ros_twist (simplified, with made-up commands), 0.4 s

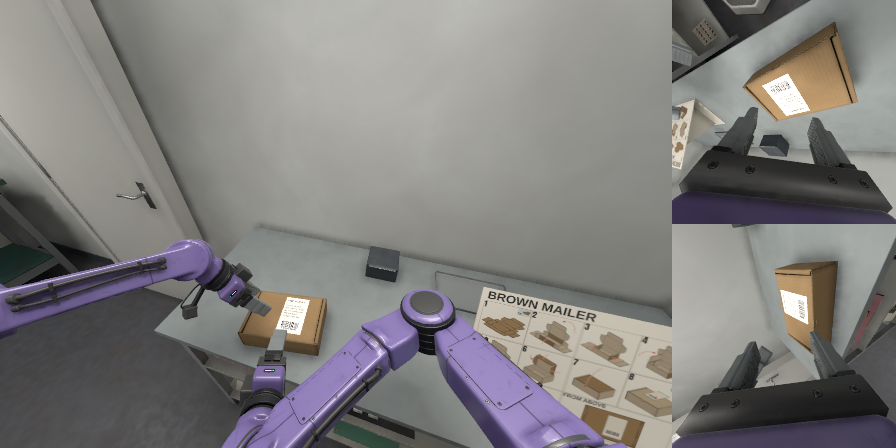R 371 94 197, 88 0 -48, -48 12 -87, 70. L 502 159 203, 10 -45 -89, 84 52 -17, 70. Base. Camera 137 -8 714, 80 -8 -60, -10 -100 0

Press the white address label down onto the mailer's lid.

finished: true
